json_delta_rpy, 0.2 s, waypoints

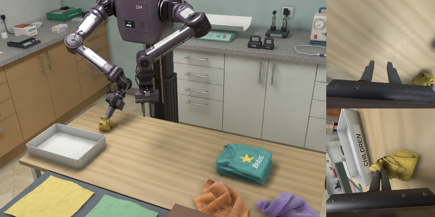R 445 -25 64, 75 -10 -65, -65 9 -76, 3. L 437 232 143, 0 0 -100, 51 -86 0, 32. Base. Camera 1709 1064 985, -76 -45 -47, -48 88 -5

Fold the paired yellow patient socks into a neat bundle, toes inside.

{"right": {"position": {"x": -8.2, "y": 1.6, "z": -6.4}, "rotation": {"roll": -0.9, "pitch": -4.3, "yaw": -1.0}}, "left": {"position": {"x": 0.1, "y": 0.0, "z": -0.1}}, "base": {"forward": 0.1, "left": 0.0, "turn_left": 0.0}}
